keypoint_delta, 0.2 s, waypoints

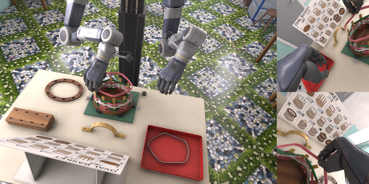R -140 645 534, -18 98 -3, -37 -10 -92, 0, tips 15 39 124, 22 51 125, 5 52 125, -12 47 122, -28 48 110. L 153 595 524, 0 100 0, 64 0 77, 18, tips 15 -31 124, 21 -63 125, 4 -63 125, -13 -64 122, -28 -65 110. Base. Camera 813, 6 77 63, 100 -7 0

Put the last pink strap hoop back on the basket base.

R500502500500499499500499499t502514494i498492497m500495498l500500500 L500500500497500497503500503t500500500r500500500l500500500 B500500500
